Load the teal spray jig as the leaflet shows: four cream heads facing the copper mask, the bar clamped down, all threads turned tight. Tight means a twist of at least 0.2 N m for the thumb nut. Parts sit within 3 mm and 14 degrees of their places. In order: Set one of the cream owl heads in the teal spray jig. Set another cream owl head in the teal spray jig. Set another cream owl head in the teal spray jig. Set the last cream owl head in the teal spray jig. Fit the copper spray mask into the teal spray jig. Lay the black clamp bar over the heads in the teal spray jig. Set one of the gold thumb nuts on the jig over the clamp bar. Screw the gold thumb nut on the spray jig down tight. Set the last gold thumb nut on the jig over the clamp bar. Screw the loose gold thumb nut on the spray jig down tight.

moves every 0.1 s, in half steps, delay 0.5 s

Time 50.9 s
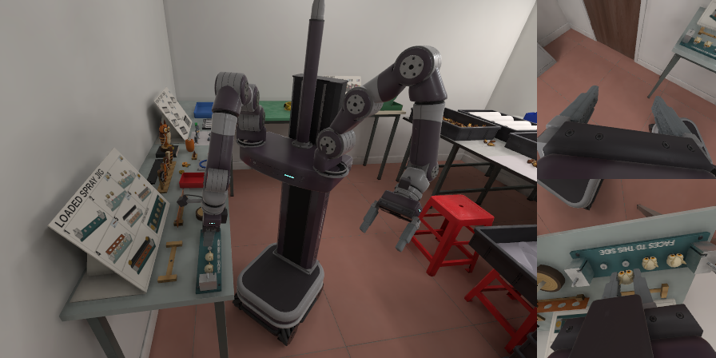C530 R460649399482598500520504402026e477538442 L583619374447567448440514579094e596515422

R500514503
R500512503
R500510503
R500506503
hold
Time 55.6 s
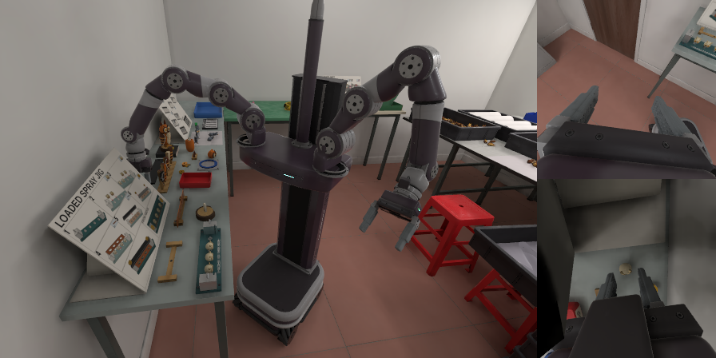C530 R378650470504598483403500476040e421542492 L583619374447567448440514579094e596515422

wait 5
R503512500
R505526496500498500500
R505536493
R503538495
R502532496500500500500
R503524497
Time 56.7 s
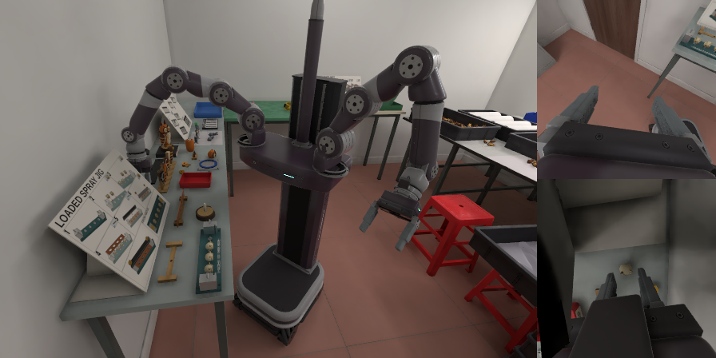C530 R378650470504598483403500476040e421542491 L583619374447567448440514579094e596515422

R502512499
hold
R501498502
R501498502500500500460
hold
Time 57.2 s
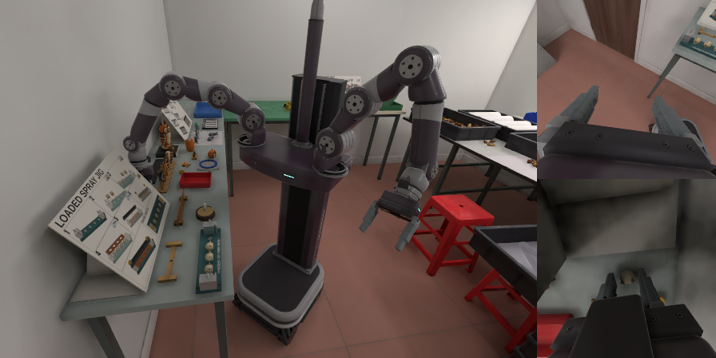C530 R379659468505598483403500475040e418548490 L583619374447567448440514579094e596515422

hold
hold
hold
hold
R500478503
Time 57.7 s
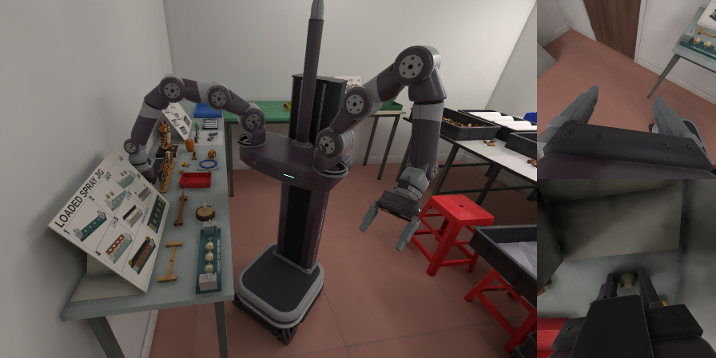C530 R379661468504598483403500475026e418550489 L583619374447567448440514579094e596515422

R498452507
R497424513
R498402517
R497382515
R500372510500500500500
R512372498501504502500
R525380487502512509500
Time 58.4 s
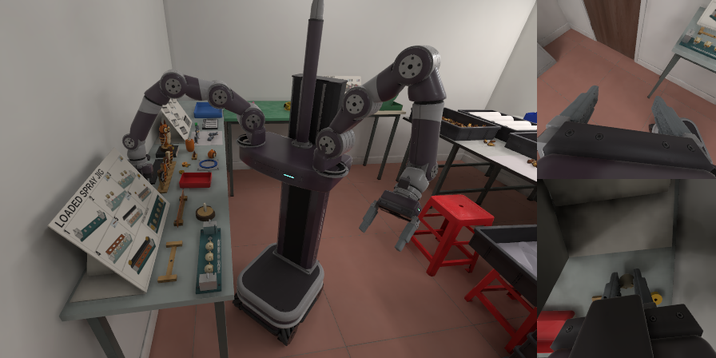C530 R379655469504599483403500475026e419546490 L583619374447567448440514579094e596515422

R556406467503526519500
R583438450499538527500
R601472440494546524500
R607496438487550516500
R608516436483552501500
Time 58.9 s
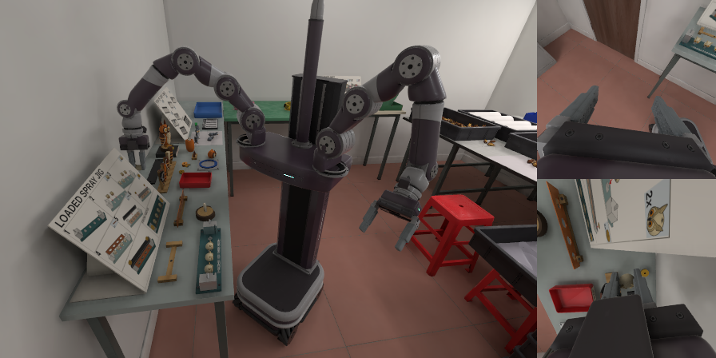C530 R380623471501599483403497478026e431527494 L583619375447567448440514579094e596515422

R611528437478552489500e539486475 Le498500501
R611536434476556481500
R609540431475558476500
R607546425478558474500
R601548421481560474500
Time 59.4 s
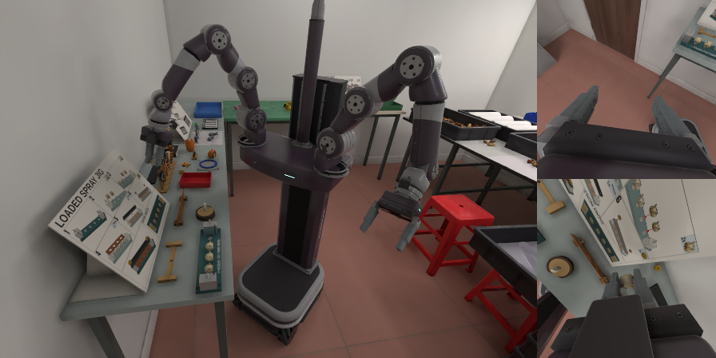C530 R401613458476596485403478513026e457509492 L583619374447567448440514579094e596515422

R594550417487560475500
R590550418492556475500
R583548421502552483500
R575546428511548491500
R561550436516542497500
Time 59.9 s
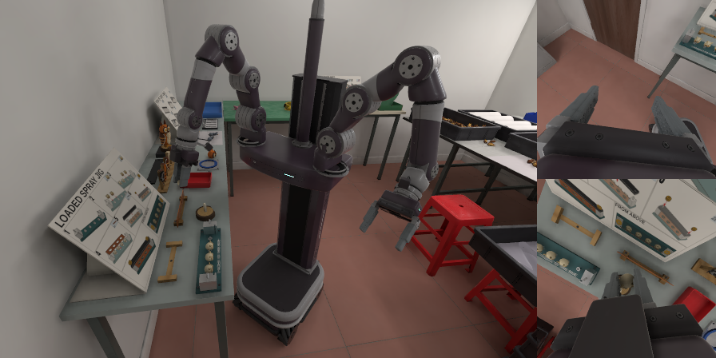C530 R432624438481596478426501567026e465509482 L583619375447567448440514579094e596515422

R546560446517536502500
R529560463514526504500
R510548481505512503500
R499532496500504500500
hold
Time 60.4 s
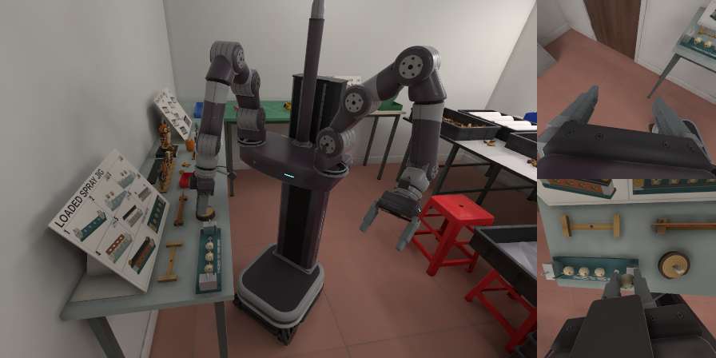C530 R453636418484598489468506595026e472520463 L583619374447567448440514579094e596515422

hold
hold
hold
hold
hold
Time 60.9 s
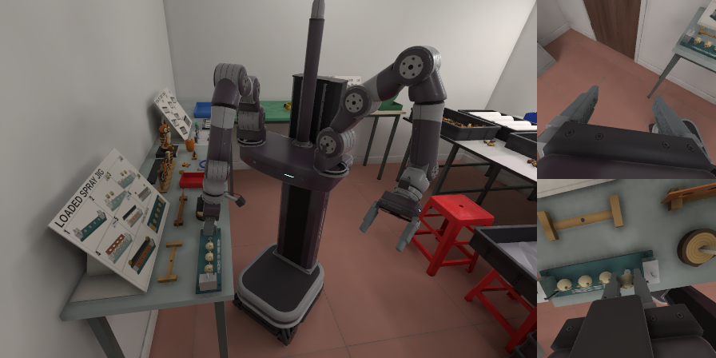C530 R458649411482598500483497599026e476533448 L583619374447567448440514579094e596515422

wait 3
R500510503501500502500
R498520504
R500524503501500502500
R500524503
R500518503
R498512501
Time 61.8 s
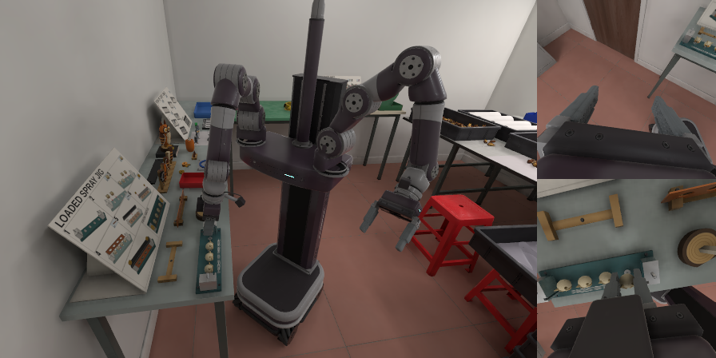C530 R458649411482598500483497599026e476534448 L583619374447567448440514579094e596515422

R500510503
R500510503
R500506503
hold
hold
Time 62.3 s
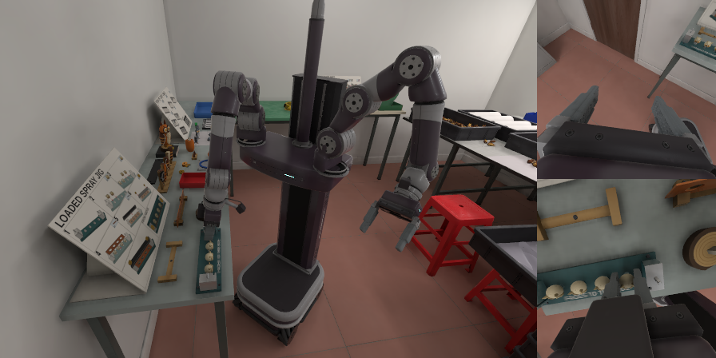C530 R458655411481598501483496599026e476538445 L583619374447567448440514579094e596515422

R498498501
hold
hold
hold
R500498503500500500510
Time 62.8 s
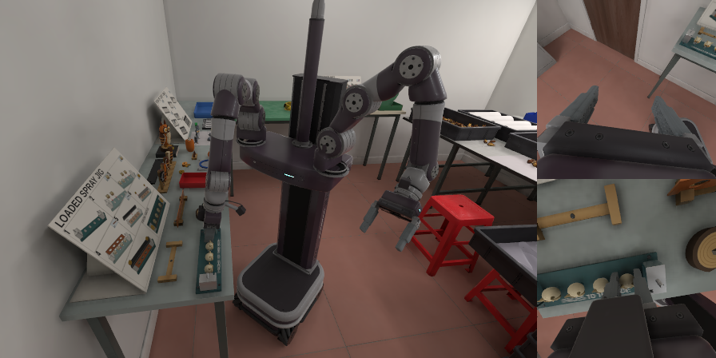C530 R458656411480598501483496599026e475540445 L583619374447567448440514579094e596515422

R500498503500500500508
hold
hold
hold
hold
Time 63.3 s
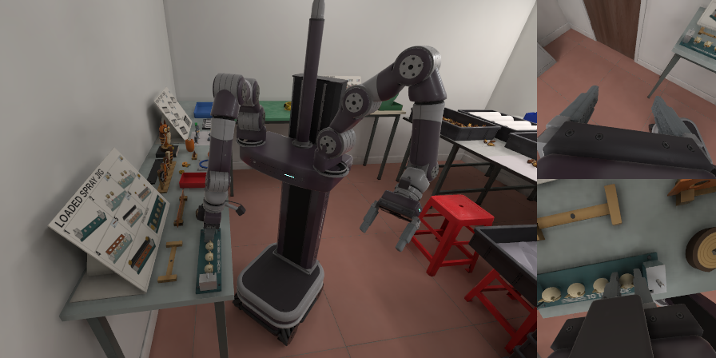C530 R458656411481598501483496599026e475540445 L583619374447567448440514579094e596515422

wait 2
R500500503
hold
R498498504
hold
R500498503
hold
R501482502
R503462500497500500500
R496438498490508498500
R482422497482520494496
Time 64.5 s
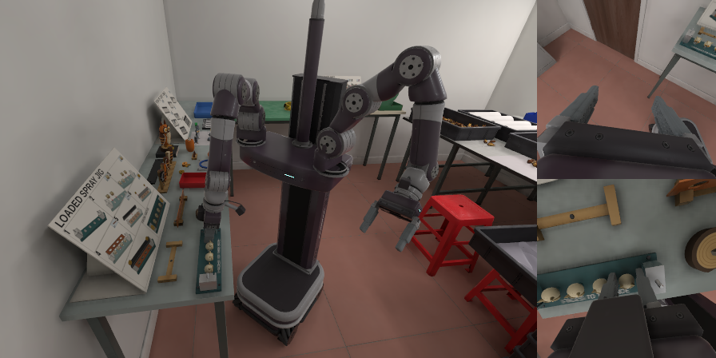C530 R458656411481598501483496599034e475540445 L583619374447567448440514579094e596515422

R452430501470540489500
R419450505460562483496
R398464525463578484500
R395470546476586486500
R406478568487588485500
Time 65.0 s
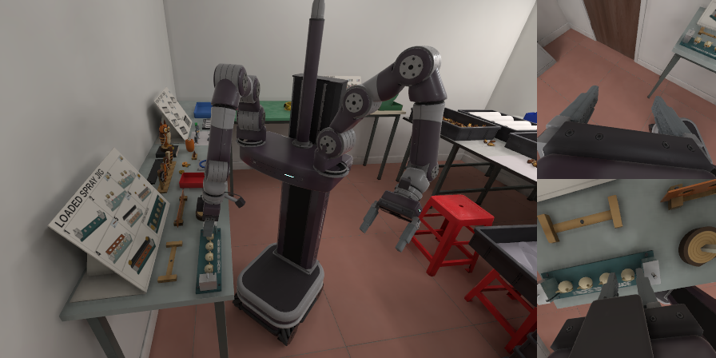C530 R457647411482598497487501599034e476534449 L583619374447567448440514579094e596515422

R419484588494588484500
R438488604505586481500
R457496614514584476500
R476514603518570475500
R491534583518552478500
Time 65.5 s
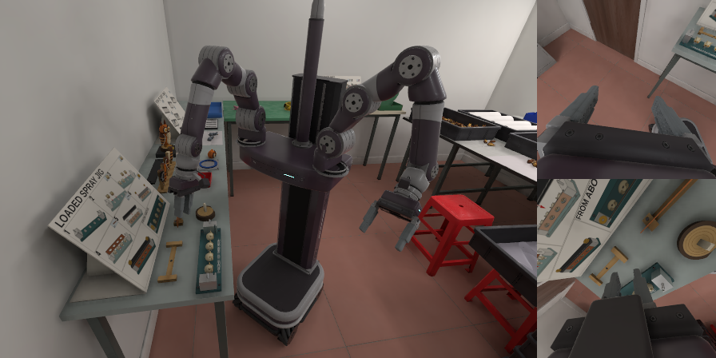C530 R435635417486597479551526582026e464523463 L583619374447567448440514579094e596515422

R498542551514530486500
R499538524508514494500
R502524509
R503510503
hold
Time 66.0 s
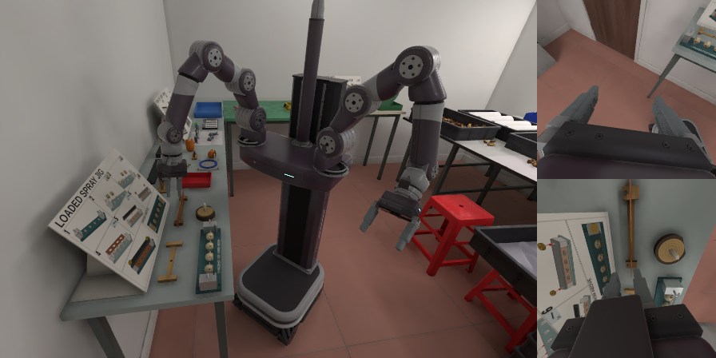C530 R422636443495600494596506527026e454521474 L583619375447567448440514579094e596515422

hold
hold
hold
hold
R503514503502500499500
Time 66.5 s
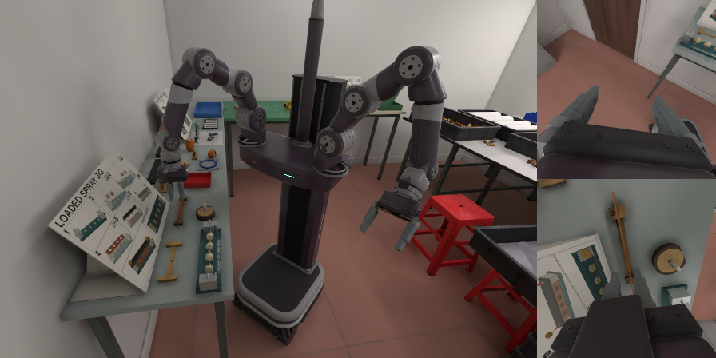C530 R422643447500600499599500517026e448525472 L583619374447567448440514579094e596515422

R503528503
R501538502
R501540502
R503534503
R500526503
R500514503
hold
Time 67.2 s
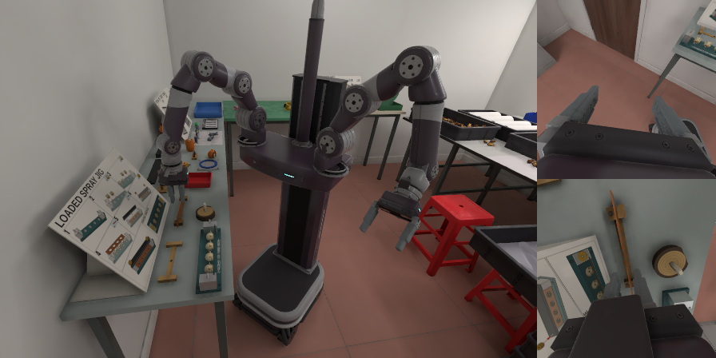C530 R422647447500600500599500517026e447528471 L583619374447567448440514579094e596515422

hold
R501498502501500502474
hold
R500498503500500500500
hold
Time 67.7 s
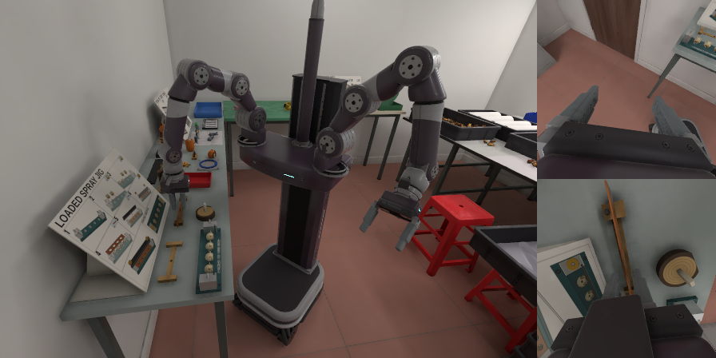C530 R423654448500600500599500517026e444533468 L583619374447567448440514579094e596515422

hold
hold
R500478500
R500452497498496501500
R503424487495480504500
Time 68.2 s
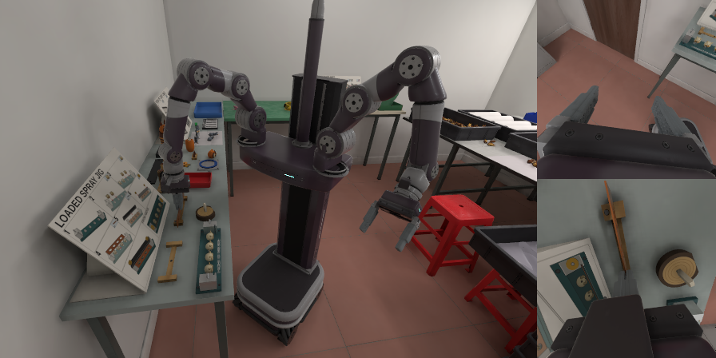C530 R423654448500600501599500517001e444533468 L583619374447567448440514579094e596515422

R509404477494460508500
R515398462490436513500
R520402449488418517500
R527416444491410520500
R530432442494408521500
R532456442498408520500
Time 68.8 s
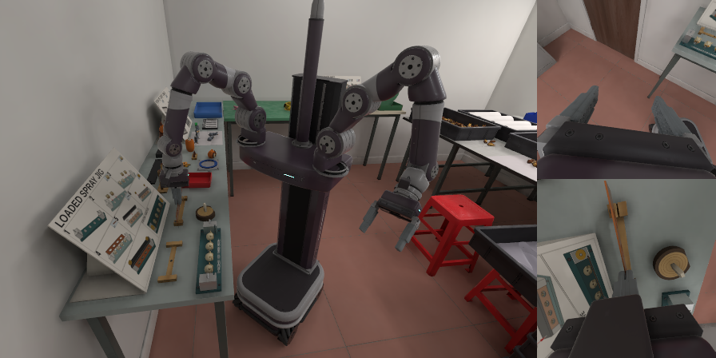C530 R423645446499600499597502523001e448527471 L583619374447567448440514579094e596515422

R535478445500408518500
R538494445501408520500
R541504446502408522500
R545510447502408522500
R546514449502408522500
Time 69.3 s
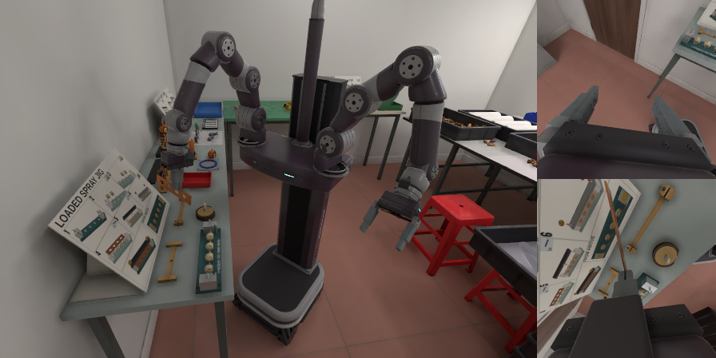C530 R429621433488598485555519581001e464513478 L583619374447567448440514579094e596515422

R550518451505408522500
R553520454508408522500
R555522457512408518500
R556524461520410515500
R558526467530412509500
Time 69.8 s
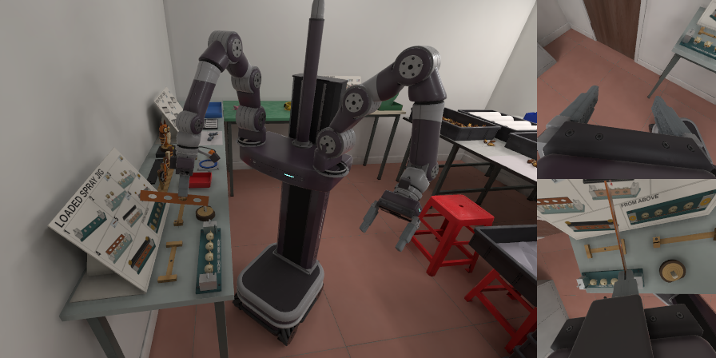C530 R439620418486596475471520594001e469514474 L583619374447567448440514579094e596515422

R557530471535416505500
R547544479531430500500
R535558486524448498500
R519554495513472497500
R507540499504490499500
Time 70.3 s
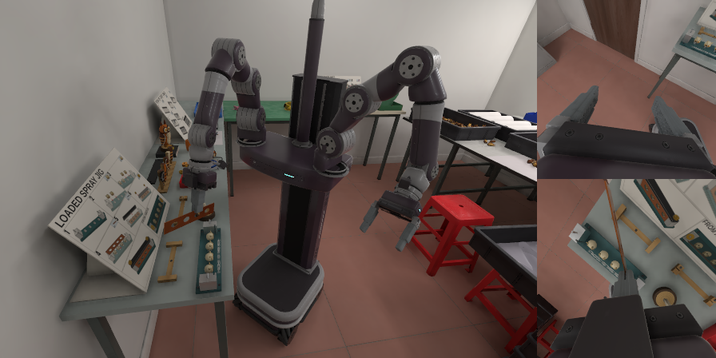C530 R454626406491597476408502540001e473519464 L583619374447567448440514579094e596515422

R503520503
hold
R500498503
R500498503499500498500
hold
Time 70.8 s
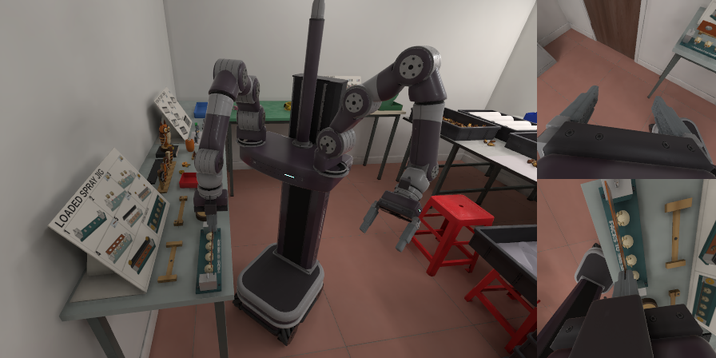C530 R465638400498600499401498484001e475532449 L583619374447567448440514579094e596515422

hold
hold
hold
hold
hold
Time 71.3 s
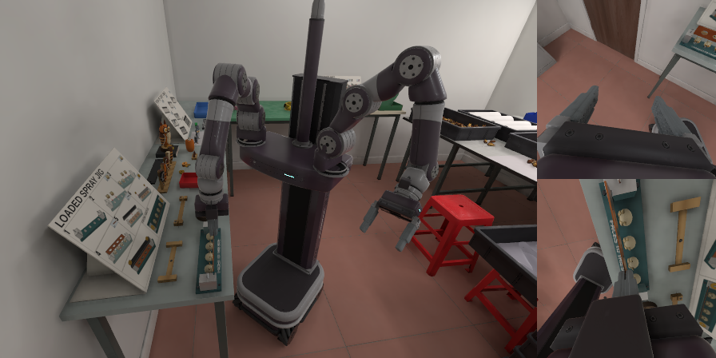C530 R465641401498600499401498483001e475533448 L583619374447567448440514579094e596515422

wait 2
R500500500
R500504500500500497500
R500506500502500496500
R498506501
R500508503
R500508503
R500508503
R500508503
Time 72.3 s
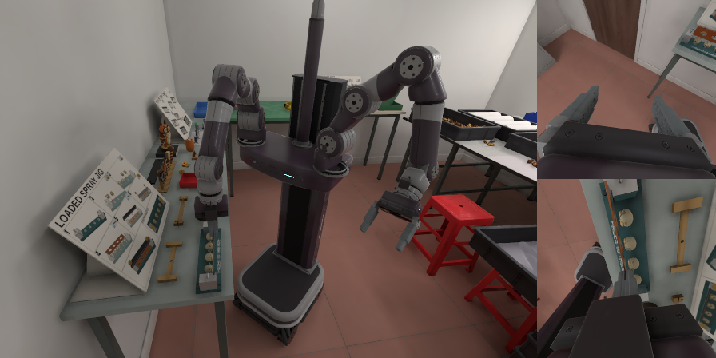C530 R465642400500600500401500483001e475534447 L583619374447567448440514579094e596515422

R500508503
R500508503
R500508503
R500508503
R500508503
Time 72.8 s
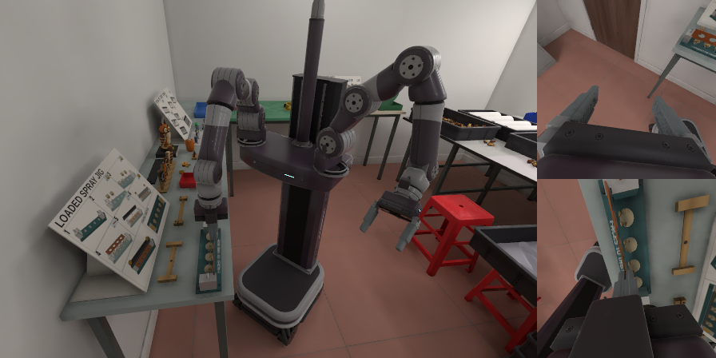C530 R465645400500600500401500483001e474536446 L583619374447567448440514579094e596515422

R498508501
R498508501
R500508503
R500508503
R500508503
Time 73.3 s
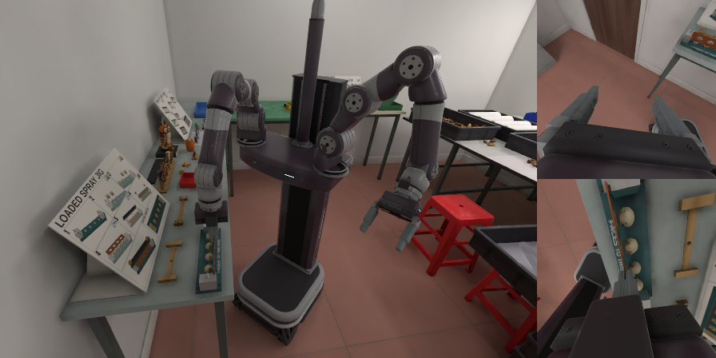C530 R465648400500600500401500483001e474538445 L583619374447567448440514579094e596515422

R500508503
R500508503
R500506503
R501506502
hold
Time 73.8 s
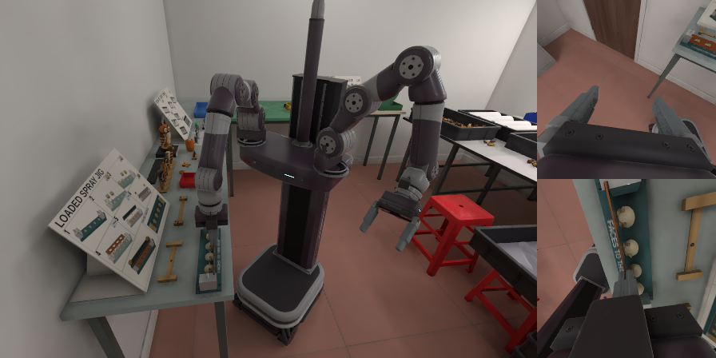C530 R465651400500600500401500483001e474540444 L583619374447567448440514579094e596515422

R500498503
hold
R498498501
hold
hold
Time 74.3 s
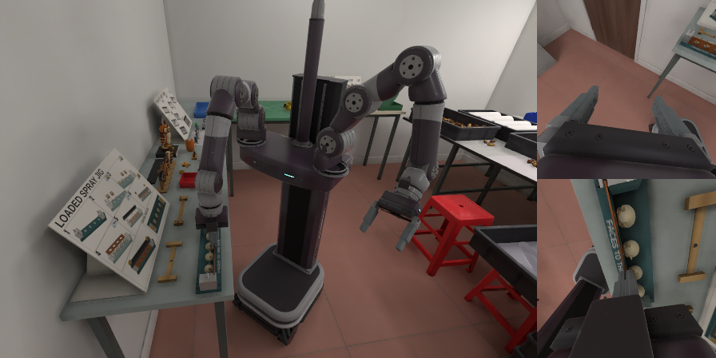C530 R465652400500600500401500483001e474541443 L583619374447567448440514579094e596515422

hold
R500498503500500500510
R500498503500500500507
R498500501
hold
hold
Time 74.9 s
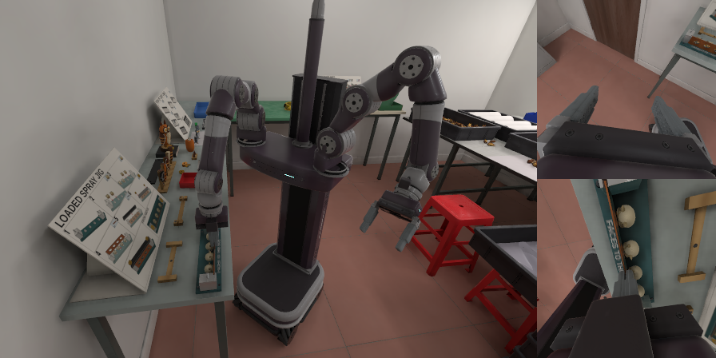C530 R465652400500600500401500483001e474541443 L583619374447567448440514579094e596515422

hold
R500478503
R495452504498500501500
R479432515494500502500
R457424530490500503503
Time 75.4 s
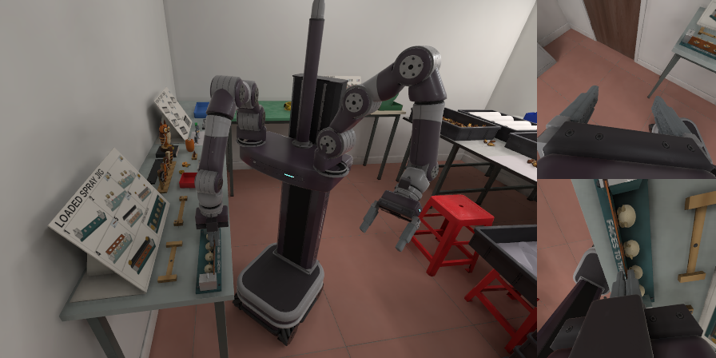C530 R465652400500600501401501483006e474541443 L583619374447567448440514579094e596515422

R429432549484500508500
R405446563479500512508
R397454573480500514500
R396454578482500515510
R400456583489500515500
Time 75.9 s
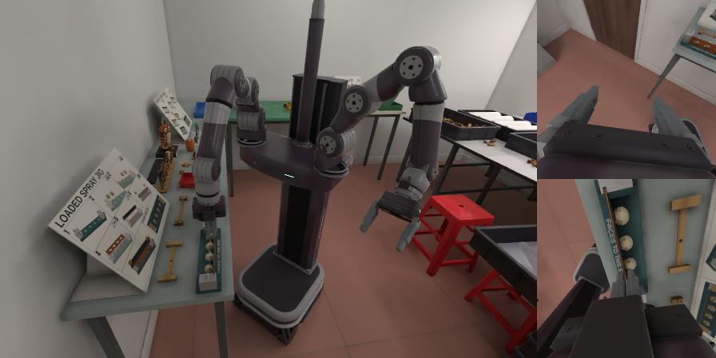C530 R463644401499600498401499483007e474534448 L583619374447567448440514579094e596515422

R402456589497500515511
R405456592503502513500
R407458595508502509510
R408460599509502508500
R411460602509502508507
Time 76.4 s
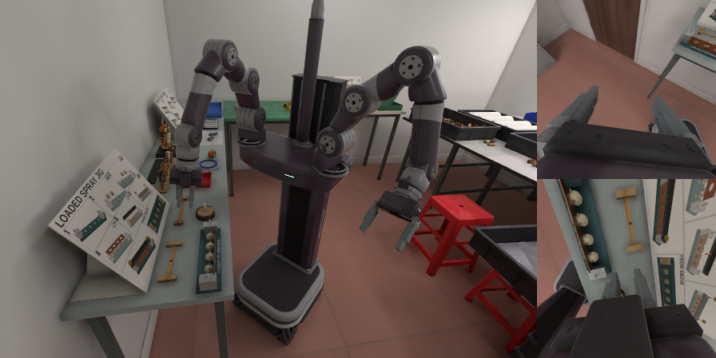C530 R437627419489597479402485484027e466519468 L583619374447567448440514579094e596515422

R413464605512502508500
R415472607512502508500
R417486610511502507500
R420500613511502507500
R424518615512502508500
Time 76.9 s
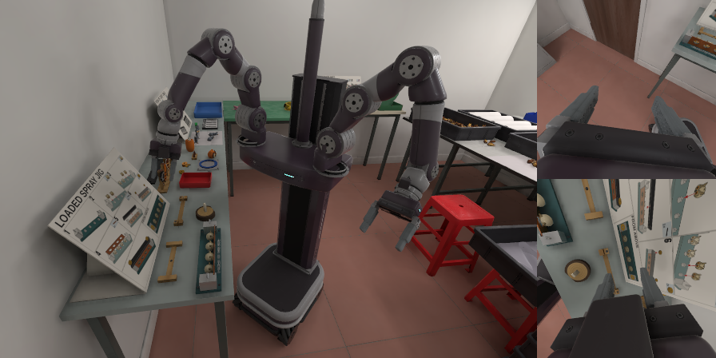C530 R412616443480596481404477484055e461512485 L583619374447567448440514579094e596515422

R427532615510502510500
R432542616510502510500
R438546616510502510500
R445548618511502501500
R452550620512502490500
